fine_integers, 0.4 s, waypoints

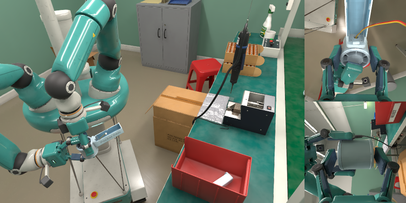R 468 42 191, 17 97 15, -3 16 -99, 74. L 471 43 205, 0 3 -100, 99 17 0, 53. Camera 950 140 696, -76 22 -61, 31 95 -5
46815,4200,19112,-14128,1674,-940,7368,47082,4266,20458,-20073,-23887,-324,5283

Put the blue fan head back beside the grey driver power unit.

46483,1920,18741,-14123,1649,-948,7633,46862,5228,20708,-20061,-23912,-334,4362
